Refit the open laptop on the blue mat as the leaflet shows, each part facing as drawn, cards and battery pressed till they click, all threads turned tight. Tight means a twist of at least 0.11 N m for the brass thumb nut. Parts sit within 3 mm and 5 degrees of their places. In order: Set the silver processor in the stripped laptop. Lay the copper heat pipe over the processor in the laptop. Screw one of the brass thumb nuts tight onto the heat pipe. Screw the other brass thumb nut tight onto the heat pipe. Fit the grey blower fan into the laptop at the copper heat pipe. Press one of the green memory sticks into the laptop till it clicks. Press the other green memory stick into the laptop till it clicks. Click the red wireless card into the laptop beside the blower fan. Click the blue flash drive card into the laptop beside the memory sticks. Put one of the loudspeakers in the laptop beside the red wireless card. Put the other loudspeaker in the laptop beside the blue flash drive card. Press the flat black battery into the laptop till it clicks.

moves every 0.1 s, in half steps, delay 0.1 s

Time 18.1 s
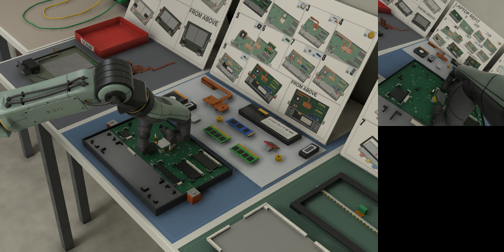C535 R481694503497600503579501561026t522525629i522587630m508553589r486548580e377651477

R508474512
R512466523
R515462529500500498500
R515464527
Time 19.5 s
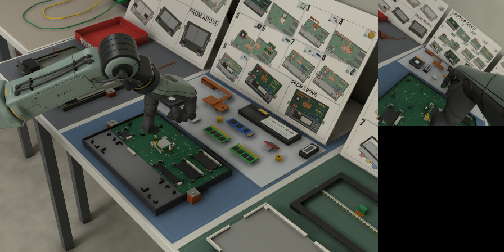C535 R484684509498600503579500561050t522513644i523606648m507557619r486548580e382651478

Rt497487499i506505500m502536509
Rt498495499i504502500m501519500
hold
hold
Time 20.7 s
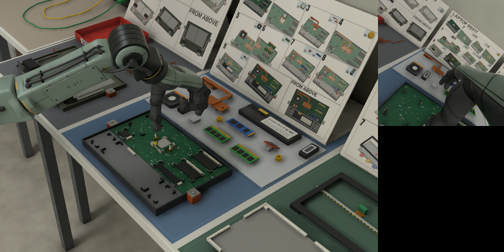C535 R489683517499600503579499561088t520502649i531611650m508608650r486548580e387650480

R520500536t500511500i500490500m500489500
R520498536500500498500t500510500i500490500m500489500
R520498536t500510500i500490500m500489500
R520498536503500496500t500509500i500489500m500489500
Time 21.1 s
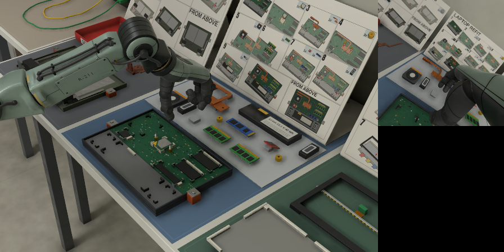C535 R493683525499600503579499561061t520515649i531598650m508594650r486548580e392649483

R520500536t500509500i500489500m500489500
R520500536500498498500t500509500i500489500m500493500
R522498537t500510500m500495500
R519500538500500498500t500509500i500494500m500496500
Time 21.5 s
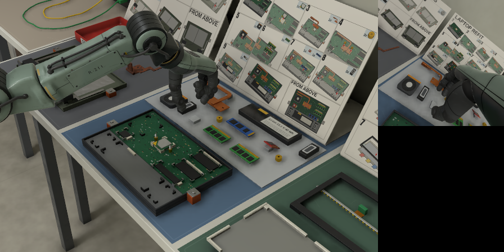C535 R498683534501600504579497561036t520527649i531584650m508581650r486548580e396647486

R521500539t500504500i500495500
R520500536501500496500i500498500m500499500
R520498536t500504499i500497499m500497499r500500499
R519500538t500502500i500499500m501500500r500500501
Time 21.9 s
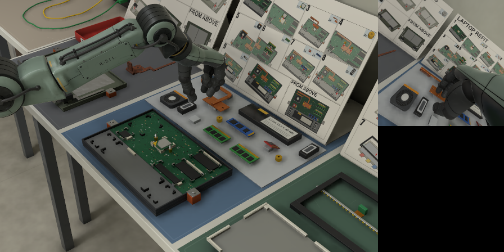C535 R502683542502600504579496561024t520534649i531577650m508577650r486548580e401645489

R522498537r500500501
R520500536500500498500m500501500
R520500536501500496500
R518502534
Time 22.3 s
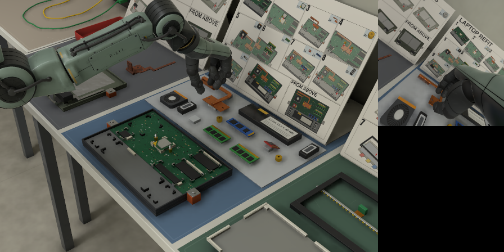C535 R507683550503600504579496561021t520536649i531576650m508577650r486548580e406642494

R516502534r500500499
R516504532502500498500
R517506530
R516508525500500498500
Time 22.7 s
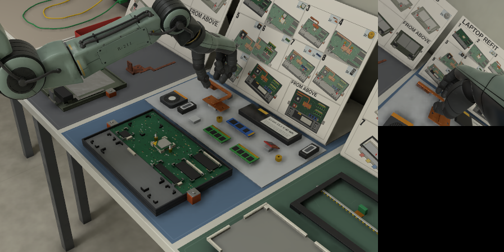C535 R511684558504600504579494561021t520536649i531576650m508576650r486548580e410639497

R511510518
R508512514500500498500
R506514511
R506512511
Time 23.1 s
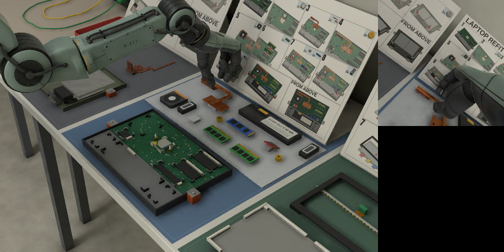C535 R513686562505600504579494561021t520536649i531576650m508577650r486548579e413637500

R503508507
hold
hold
hold
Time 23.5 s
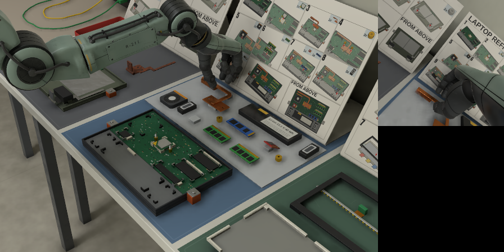C535 R514688564505600504579493561021t520536649i531576650m508577650r486548579e414637501

R500508500
R500518502500500498500
R500518502
R500514500
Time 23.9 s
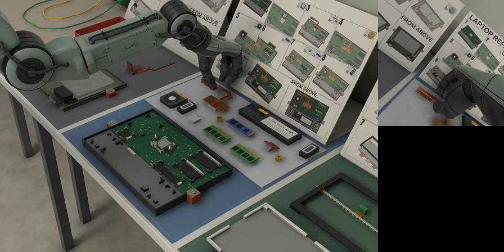C535 R514690564506600504579493561021t520536649i531576650m508577650r486548579e413637501

R500510500
R500508500
hold
hold
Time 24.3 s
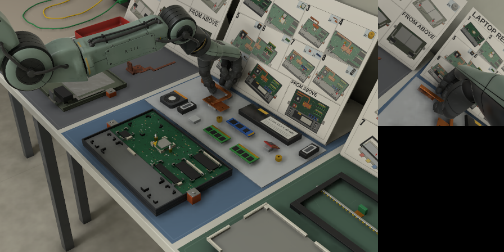C535 R514692564506600504579493561021t520536649i531576650m508577650r486548579e413637501

Rt500503500i500497500m500499501
Rt500506500i500494500m500496500
Ri500494500m500495500
Rt500506500i500494500m500494500
Rt500505500i500494500m500495500
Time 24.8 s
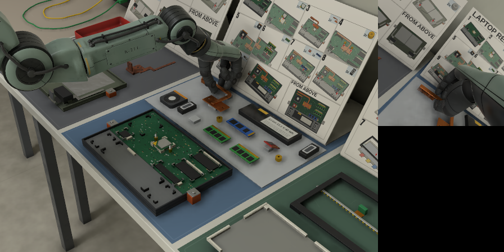C535 R514692564506600504579493561012t520541649i531571650m508573650r486548579e413637501

Rt500500499i500498500m500495500
Rt500500499i500499499m500495500
Rt500503499i500497499m500499500
Rt500510498i499494498m500499498r500500499
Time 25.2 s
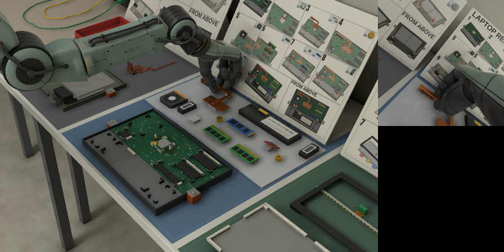C535 R514692564506600505579492561008t520540649i531569650m508567651r486548579e413637501

Rt501516496i498491498m500496497r500500497
Rt502519495i498490497m500493497r500500496
Rm499493497
Rt502517494r500500497
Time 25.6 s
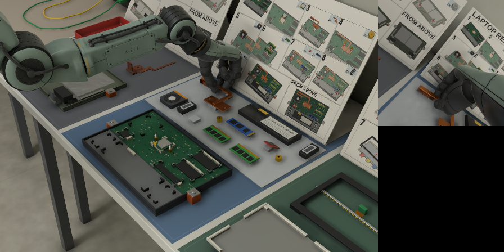C535 R514692564506600505579492561006t519543649i531568651m508568650r486548577e413637501

Rr500500497
Rr500500497
R500498500r500501497
R497482495
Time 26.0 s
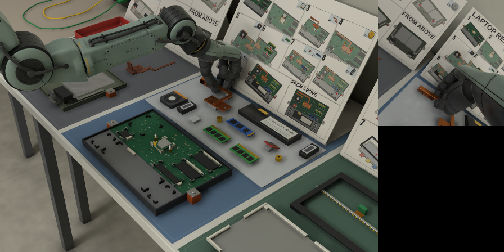C535 R514692564506600505579492561005t519543649i531568651m508568650r486549572e413637501

R492466488m500492496r500501497
R479464470
R463470450r500501498
R451482434
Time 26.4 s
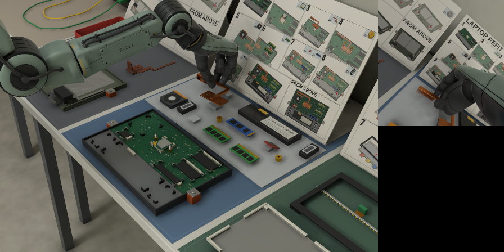C535 R511686560506600505579492561005t519543649i531567651m508568650r486550569e410639499

R447494427r500502499
R445500424
R445500424
R445502424
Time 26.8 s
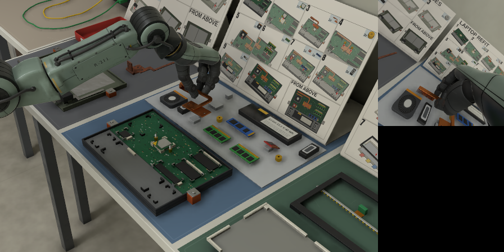C535 R499684544507600505579491561005t519543649i531567651m508568650r486552568e398646490

R445502424
R448502429
R453504436
R463508448
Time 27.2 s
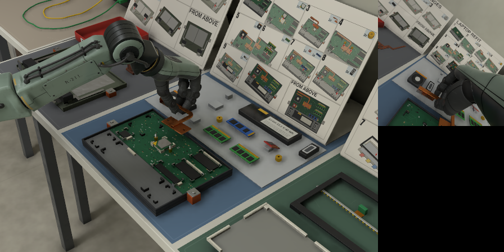C535 R488684528507600505579491561005t519543649i531567651m508568650r486552568e384650482

R473510462
R486506479
hold
hold
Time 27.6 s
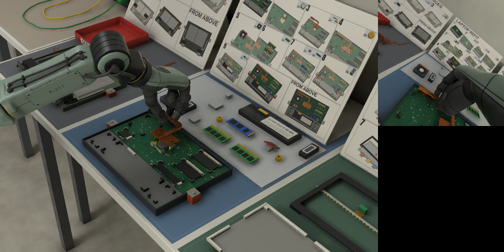C535 R483686521506600505579492561005t519543649i531567651m508568650r486552568e377651479

hold
R500500500
hold
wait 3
R500502498502508500500t503517495r500500499
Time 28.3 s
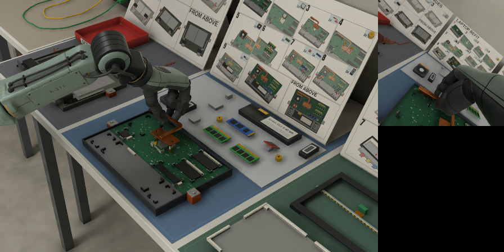C535 R483686521506600505579492561005t519543649i531567651m508568650r486552568e377651479

R501504496506514501500
R500506498
R500510500
R500512500
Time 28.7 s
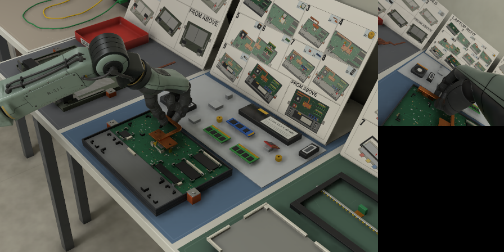C535 R483687521506600507582491556005t520543649i531567651m508568650r486552567e376652479

R500512500
hold
R498504500
hold
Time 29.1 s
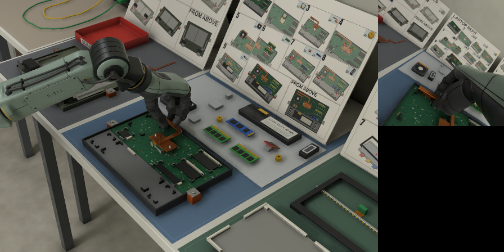C535 R483689521506600507582491556005t520543649i531567651m508568650r486552567e375652479

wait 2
Rt501509497i499495498m500496498
Rt500501500i500500501m500499500
Rt500499500i500501500m500501500
hold
Rt500500499i500501499m500502500
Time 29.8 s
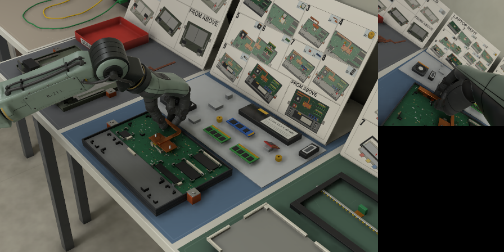C535 R483689521506600507582491556008t520541650i531568651m508568650r486552567e375652479

Rt500499500i500502500
Rt500496500i500506500m500506501r500500501
Rt500494500i499508500m500510501r500498506
Rt500496499i499505499m500511500
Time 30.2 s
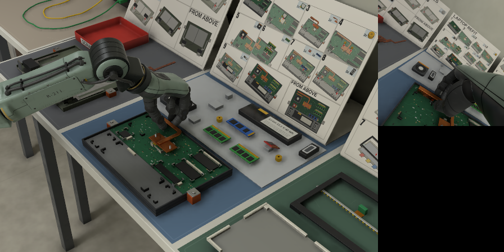C535 R483689521506600507582491556014t519538649i531573651m508571649r486552568e375652479

Rt500499499i500502499m500507500r500499506
Rt500501500m500499500r500499506
Rr500499506
Rm500497500r500499504
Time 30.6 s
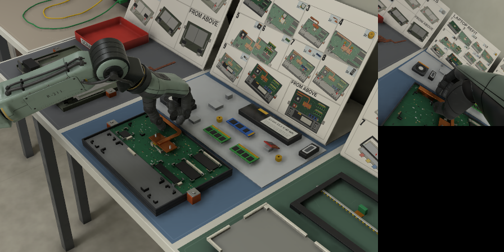C535 R483689521506600507582491556022t519536649i531576650m508578650r487549576e375652479

hold
Rm500499500
Rr500500501
hold
R500494500
R500486500
R508480501
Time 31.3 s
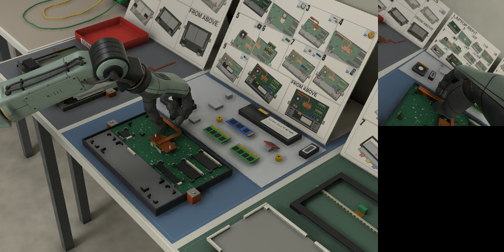C535 R483689521506600507582491556020t519536649i531576650m508576650r487549580e375652479

R521482506
R531484510498500502500
R533486510
R525488507498498502500
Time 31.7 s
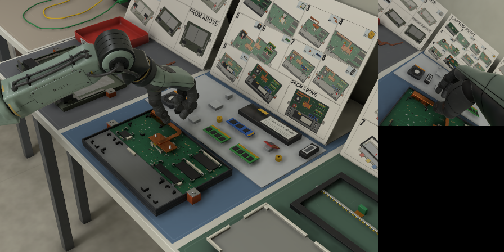C535 R487685522505600506582492556020t519536649i531576650m508576650r487549580e380651480

R511494504
hold
hold
hold
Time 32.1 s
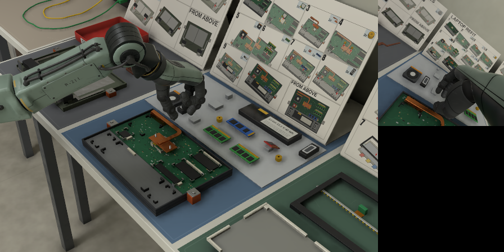C535 R490683523505600505582493557020t519536649i531576650m508576650r487549580e384650481

Rt500499500i500502501m500499500
Rt500489502i499514503m499493495
Rt500471502i496530503m498478472
Rt500459500i492539499m499479454
Rt501467497i494531496m500487455
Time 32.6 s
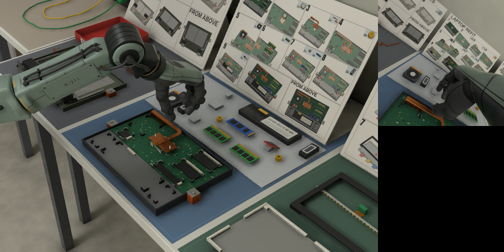C535 R490683523505600505582493557035t519524651i530592653m507564639r487549580e384650481

Rt500478496i493518495m501499472
Rm501500487
Rm501501494
hold
